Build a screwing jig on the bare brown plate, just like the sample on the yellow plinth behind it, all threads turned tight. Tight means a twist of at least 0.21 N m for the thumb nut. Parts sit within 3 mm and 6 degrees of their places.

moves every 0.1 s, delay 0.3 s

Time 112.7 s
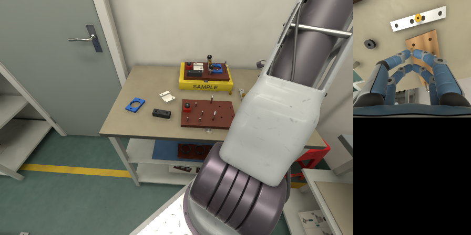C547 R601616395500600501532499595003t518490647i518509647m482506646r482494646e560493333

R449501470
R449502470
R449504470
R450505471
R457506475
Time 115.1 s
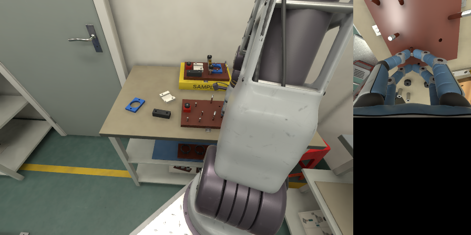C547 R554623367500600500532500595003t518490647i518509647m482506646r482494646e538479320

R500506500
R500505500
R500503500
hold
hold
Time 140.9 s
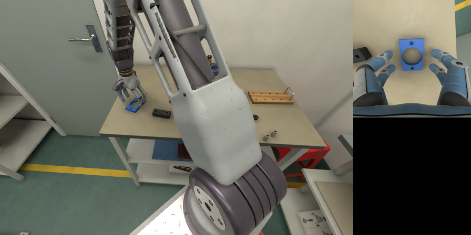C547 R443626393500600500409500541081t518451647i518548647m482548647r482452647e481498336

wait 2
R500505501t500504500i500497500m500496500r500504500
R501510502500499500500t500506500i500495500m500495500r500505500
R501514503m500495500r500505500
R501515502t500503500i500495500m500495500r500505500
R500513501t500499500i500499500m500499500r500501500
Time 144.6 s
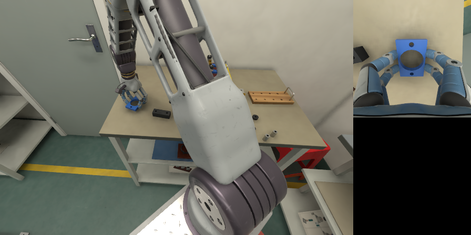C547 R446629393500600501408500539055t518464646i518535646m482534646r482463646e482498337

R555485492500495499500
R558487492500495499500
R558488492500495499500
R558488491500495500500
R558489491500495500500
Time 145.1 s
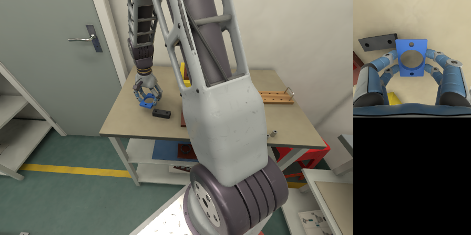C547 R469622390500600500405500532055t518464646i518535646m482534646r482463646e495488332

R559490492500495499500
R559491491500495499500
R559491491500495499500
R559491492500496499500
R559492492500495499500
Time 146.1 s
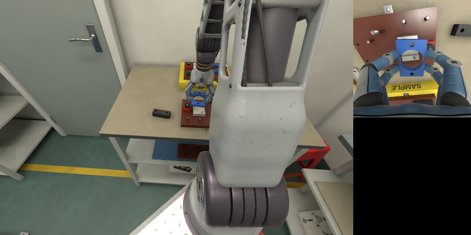C547 R528613381499600500401499515055t518464646i518535646m482534646r482463646e525477320

R537512495500496499500
R521518497
R508518499500499499500
R502513500
R500508501
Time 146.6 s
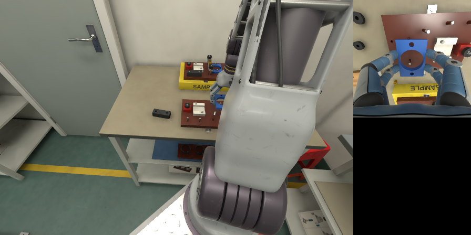C547 R550616378499600500400499507055t518464646i518535646m482534646r482463646e535479321

R500503500
hold
hold
hold
hold
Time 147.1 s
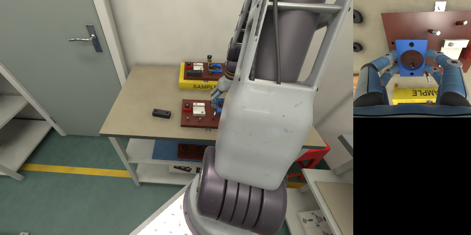C547 R550620378500600500400500507055t518464646i518535646m482534646r482463646e536480324

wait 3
R499502500
R499504501500499500500
R498505501500498500500
R499505500
R499506500
R500506500
R500506500
R500506500
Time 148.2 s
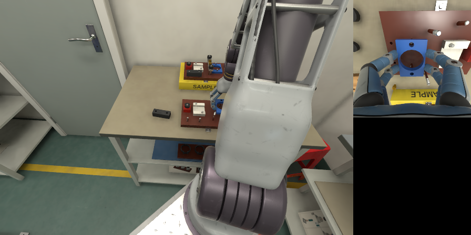C547 R550622378500600500400500505055t518464646i518535646m482534646r482463646e536481326

R500507500
R500506500
R500506499
R500506500
R500506500
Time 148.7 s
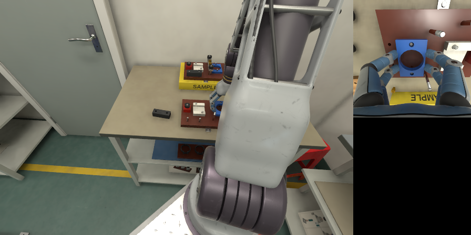C547 R550625378500600500400500505055t518464646i518535646m482534646r482463646e536483328

R500506500
hold
hold
R500500500
hold
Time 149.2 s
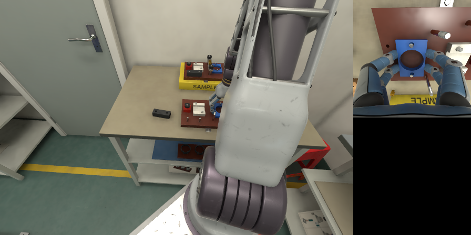C547 R549628378500600500400500505055t518464646i518535646m482534646r482463646e537484330

hold
R500501500t500506499i500492499m500492499r500508499
Rt500501500i500499500m500499500r500501500
Rt500499500i500501500m500501500r500499500
hold
Rt500499500i500501500m500501500r500499500
Rt500499500i500502500m500501500
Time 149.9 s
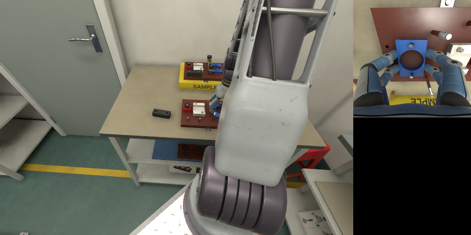C547 R549628378500600500400500505058t518462646i518536646m482536646r482461646e537484330

R500498500t500495500i500506500m500505500r500495500
R500495500t500492500i500512500m500509500r500491500
R500489500t500490500i500513500m500512500r500489500
R498484500t500490500i500512500m500512500r500489500
R489482500500501500500i500507500m500509500r500494500
R477482501500502500500i500503500
R462485501500503500500
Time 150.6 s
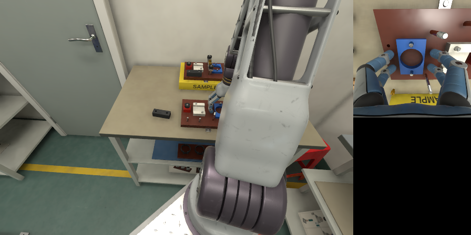C547 R549625378500600500400500505082t518451646i518549646m482548647r482450647e536482327

R451487501500504500500
R445491501500504500500
R444494501500503501500
R443496501500503501500
R443497501500504501500
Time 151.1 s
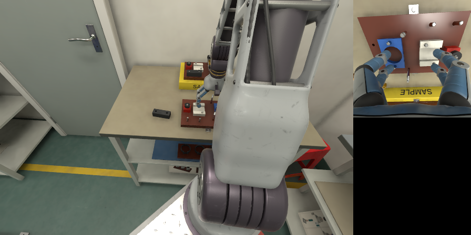C547 R530617378501600501401501511089t518448646i518552646m482552647r482448647e526478322

R443499501500504501500
R443501501499503501500
R443504501499503501500
R445506501500504501500
R453509501500504501500
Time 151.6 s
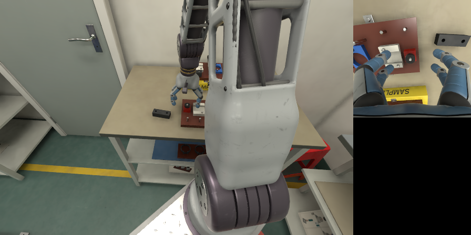C547 R502616379501600500401501516089t518448646i518552646m482552647r482448647e513479322

R463511501500503501500
R477512501
R487510500500501501500
R494507501
R497505500
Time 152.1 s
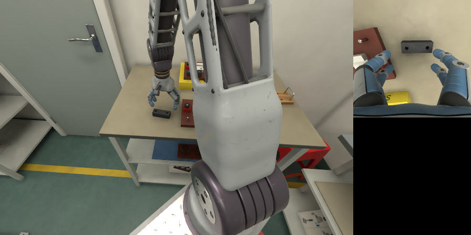C547 R481621379501600500402501522089t518448646i518552646m482552647r482448647e501483326

hold
hold
hold
hold
hold
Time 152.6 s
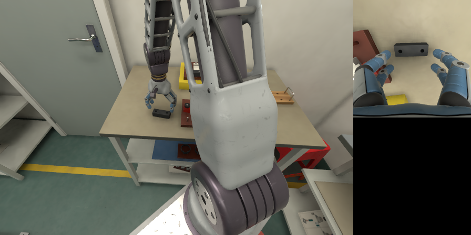C547 R479623379500600500403500522089t518448646i518552646m482552647r482448647e500484327

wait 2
R501505501
R501511502
R502515503
R501515502
R501513501
R500509500
hold
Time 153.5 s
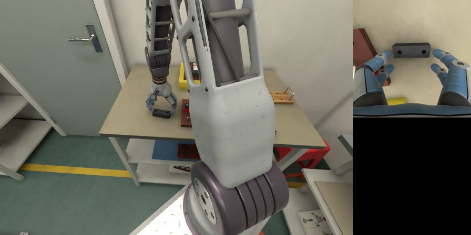C547 R480628380500600500402500522089t518448646i518552646m482552647r482448647e499487331

hold
R500500500
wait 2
Rt500506500i500496500m500496500r500504500
Rt500508500i500495500m500495500r500505500
Rt500506500i500495500m500495500r500505500
Rt500497500i500499500m500495500r500505500
Rt500498500i500498500m500498500r500502500
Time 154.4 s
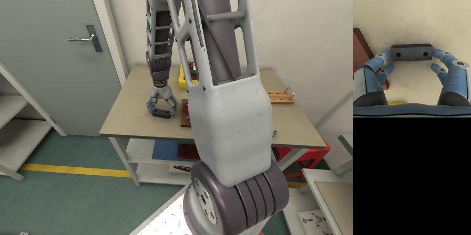C547 R480630380500600500402500522084t518451646i518551646m482551647r482449646e499488332

Rt500503500i500491500m500492500r500508500
Rt500511500i500483499m500485499r500515499
Rt500514500i500480499m500482499r500518499
hold
R500498500t500515499i500480499m500492499r500508499
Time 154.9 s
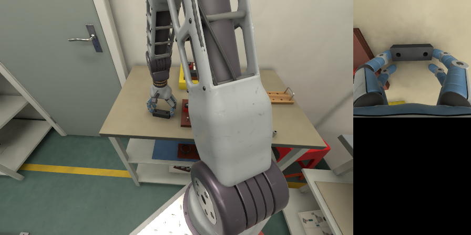C547 R480630380500600500402500522081t518451646i518548646m482543647r482457646e499488332

R500496500t500512499i500485499m500501500r500499500
R500494500t500509500i500488500m500506501r500495501
R501492500500501500500t500507500i500489500m500508501r500492501
R501491499500504500500t500506500i500491500m500507501r500492501
R503490498500511500500t500505500i500492500m500506500r500494500
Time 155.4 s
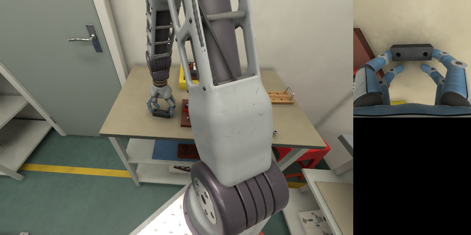C547 R480629380500600500402500522079t518453647i518547646m482528645r482472645e499487332

R505490497500519500500m500505500r500495500
R509489495500528500500t500504500i500493500
R513488492500537500500t500505500i500492500m500501500r500499500
R516488489500542500500t500508500i500488500m500496500r500504500
R518489488500544500500t500510499i500485499m500493499r500507499
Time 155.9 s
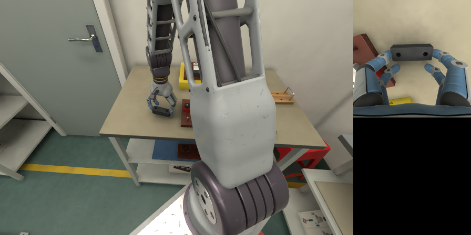C547 R481625379500600500408500540080t518452647i518548647m482538646r482462646e501484328

R519491488499545500500i500484499
R520491488499545501500t500509500i500487500m500498500r500502500
R520493487500544500500t500507500i500489499m500502500r500498500
R521493486500544500500t500506500i500491500m500505501r500495501
R521494486500544500500t500505500i500492500m500505501r500495501
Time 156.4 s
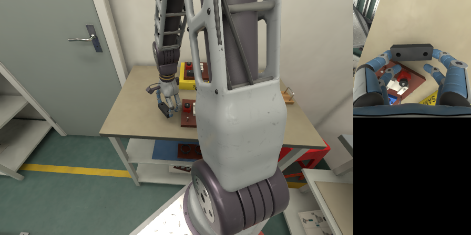C547 R490620374500600500459500591079t518452646i518548647m482533646r482467646e507479321

R522494486500545500500m500504500r500496500
R521495487500544500500t500504500i500493500m500503500r500497500
R521497487500544500500
R520497487500544500500t500506500i500491500m500499500r500501500
R520498487500545500500t500509500i500487500m500495500r500505500
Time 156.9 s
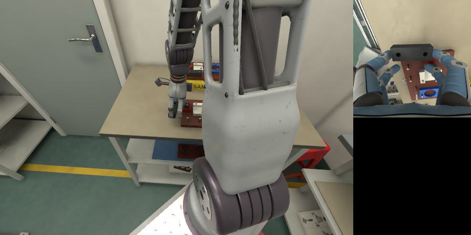C547 R500616367500600500534500594080t518452646i518548647m482538646r482462646e513475314

R519499487500545500500t500510500i500486499m500494499r500506499
R518500488500545500500t500509500
R516502490499541500500t500507500i500489500m500499500r500501500
R512502493500534500500t500506500i500491500m500503501r500497501
R508503495500526500500i500492500m500505501r500495501
